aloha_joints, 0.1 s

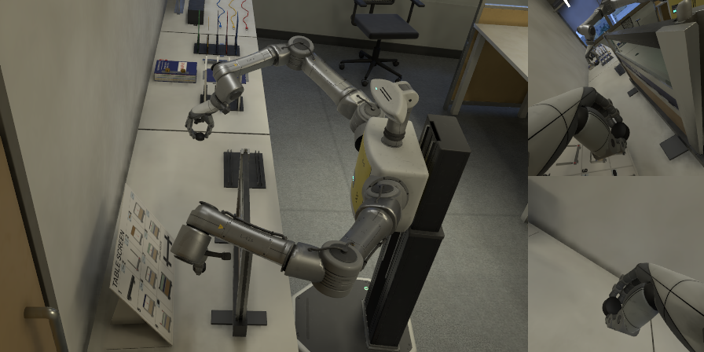R joints 97 68 -91 90 -99 58 -132, 701 -249 214, -2 -2 -100, 100 0 -2, 27, tips 15 29 134, 26 73 135, 6 71 135, -11 47 60. L joints 77 85 -66 85 138 -80 -67, 601 426 241, -1 -7 -100, -12 99 -7, 28, tips 15 -28 134, 26 -72 135, 7 -73 135, -11 -46 60. Torso joints 605. Base. Camera 468 1397 1317, -1 -79 -61, -99 -6 9
[1.343, 1.487, -1.150, 1.479, 2.411, -1.395, -1.163, 0.27, 0.015, -0.028, 0.134, 0.026, -0.072, 0.135, 0.007, -0.073, 0.135, -0.011, -0.046, 0.060, 1.695, 1.189, -1.589, 1.570, -1.736, 1.006, -2.303, 0.26, 0.015, 0.029, 0.134, 0.026, 0.073, 0.135, 0.006, 0.071, 0.135, -0.011, 0.047, 0.060, 0.605, 0.000, 0.000, 0.000]

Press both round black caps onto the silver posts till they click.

[1.395, 1.523, -1.127, 1.485, 2.434, -1.463, -1.119, 0.13, 0.017, -0.049, 0.128, 0.024, -0.062, 0.132, 0.006, -0.063, 0.131, -0.011, -0.046, 0.060, 1.765, 1.172, -1.568, 1.644, -1.712, 1.089, -2.233, 0.12, 0.016, 0.049, 0.128, 0.025, 0.062, 0.133, 0.006, 0.063, 0.132, -0.011, 0.046, 0.060, 0.605, 0.000, 0.000, 0.000]
